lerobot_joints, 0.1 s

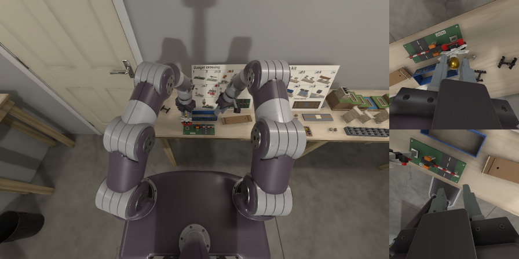R joints 1 41 25 77 22 40 -48, 518 -140 180, 0 24 -97, 51 -83 -21, 33. L joints -18 47 16 78 0 40 166, 507 47 169, -2 1 -100, 53 85 0, 26. Torso joints 862. Base. Head 0 60. Camera 11 -1 871, 49 0 -87, 0 -100 0
{"right_j1.pos": 0.5, "right_j2.pos": 40.8, "right_j3.pos": 24.6, "right_j4.pos": 76.7, "right_j5.pos": 22.0, "right_j6.pos": 40.3, "right_j7.pos": -48.4, "right_grip.pos": 35, "left_j1.pos": -17.8, "left_j2.pos": 47.2, "left_j3.pos": 16.5, "left_j4.pos": 77.5, "left_j5.pos": -0.4, "left_j6.pos": 39.7, "left_j7.pos": 166.4, "left_grip.pos": 28, "t1.pos": 862.0, "forward.pos": 0.0, "left.pos": 0.0, "turn_left.pos": 0.0, "pan.pos": 0.1, "tilt.pos": 60.2}

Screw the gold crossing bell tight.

{"right_j1.pos": 0.5, "right_j2.pos": 40.7, "right_j3.pos": 24.6, "right_j4.pos": 76.7, "right_j5.pos": 22.0, "right_j6.pos": 40.2, "right_j7.pos": -48.5, "right_grip.pos": 35, "left_j1.pos": -17.8, "left_j2.pos": 46.9, "left_j3.pos": 16.6, "left_j4.pos": 77.8, "left_j5.pos": -0.4, "left_j6.pos": 39.6, "left_j7.pos": 166.3, "left_grip.pos": 24, "t1.pos": 862.0, "forward.pos": -0.1, "left.pos": 0.0, "turn_left.pos": 0.0, "pan.pos": 0.2, "tilt.pos": 60.1}
